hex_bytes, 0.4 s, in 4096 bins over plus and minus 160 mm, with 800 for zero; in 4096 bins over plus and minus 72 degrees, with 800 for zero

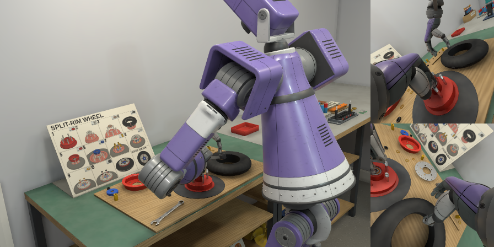R 79 628 1521, 14 99 -4, -95 14 27, 65, tips 15 6 124, 21 87 125, 4 87 125, -12 88 121. L 30 640 1350, 4 94 35, 16 34 -93, 0, tips 21 -45 80, 18 -48 125, 6 -44 74, -10 -40 66. Base. Camera 709, -1 31 95, 100 5 0

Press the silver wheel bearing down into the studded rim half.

8008008008008008005168008008008008008008008008008008008007F9814836800800800FFF800800800800800800800800800800800800800800800
